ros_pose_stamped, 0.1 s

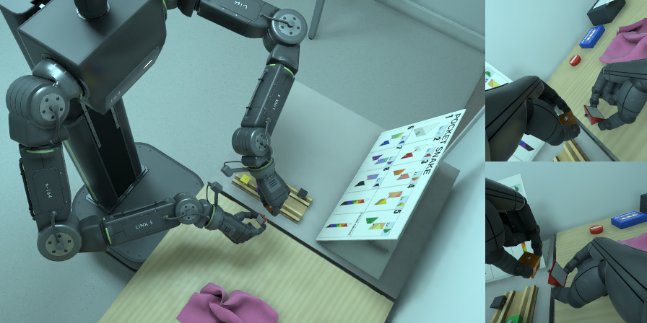R 536 -46 90, 36 76 -55, 91 -41 3, 10, tips 13 23 104, 13 54 106, 5 38 53, -9 36 47, -18 35 43. L 542 -16 132, 8 -3 -100, -94 32 -8, 9, tips 13 -24 104, 13 -55 105, 6 -38 53, -9 -36 47, -18 -35 43. Base. Camera 700 -488 1292, -22 41 -88, 83 55 5
right_pose: {position: {x: 0.5360, y: -0.0458, z: 0.0899}, orientation: {x: -0.734, y: -0.484, z: -0.407, w: 0.249}}
right_gripper: {position: 0.0098}
right_thumb: {thumb_x: 0.0126, thumb_y: 0.0233, thumb_z: 0.1040}
right_index: {index_x: 0.0126, index_y: 0.0538, index_z: 0.1056}
right_middle: {middle_x: 0.0054, middle_y: 0.0377, middle_z: 0.0527}
right_ring: {ring_x: -0.0087, ring_y: 0.0357, ring_z: 0.0467}
right_little: {little_x: -0.0183, little_y: 0.0352, little_z: 0.0430}
left_pose: {position: {x: 0.5424, y: -0.0156, z: 0.1316}, orientation: {x: -0.583, y: 0.812, z: -0.036, w: 0.021}}
left_gripper: {position: 0.0093}
left_thumb: {thumb_x: 0.0127, thumb_y: -0.0244, thumb_z: 0.1040}
left_index: {index_x: 0.0125, index_y: -0.0548, index_z: 0.1051}
left_middle: {middle_x: 0.0058, middle_y: -0.0379, middle_z: 0.0526}
left_ring: {ring_x: -0.0087, ring_y: -0.0357, ring_z: 0.0468}
left_little: {little_x: -0.0182, little_y: -0.0352, little_z: 0.0431}
base: {forward: 0.0000, left: 0.0000, turn_left: 0.000}

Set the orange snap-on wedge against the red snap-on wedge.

right_pose: {position: {x: 0.5361, y: -0.0453, z: 0.0901}, orientation: {x: -0.734, y: -0.484, z: -0.407, w: 0.248}}
right_gripper: {position: 0.0000}
right_thumb: {thumb_x: 0.0141, thumb_y: 0.0373, thumb_z: 0.1000}
right_index: {index_x: 0.0148, index_y: 0.0399, index_z: 0.1006}
right_ring: {ring_x: -0.0090, ring_y: 0.0351, ring_z: 0.0470}
right_little: {little_x: -0.0180, little_y: 0.0352, little_z: 0.0431}
left_pose: {position: {x: 0.5410, y: -0.0191, z: 0.1287}, orientation: {x: -0.581, y: 0.813, z: -0.036, w: 0.019}}
left_gripper: {position: 0.0000}
left_thumb: {thumb_x: 0.0137, thumb_y: -0.0388, thumb_z: 0.0994}
left_index: {index_x: 0.0147, index_y: -0.0400, index_z: 0.1002}
left_middle: {middle_x: 0.0058, middle_y: -0.0379, middle_z: 0.0525}
left_ring: {ring_x: -0.0089, ring_y: -0.0350, ring_z: 0.0471}
left_little: {little_x: -0.0178, little_y: -0.0353, little_z: 0.0432}
base: {forward: 0.0001, left: 0.0002, turn_left: 0.000}
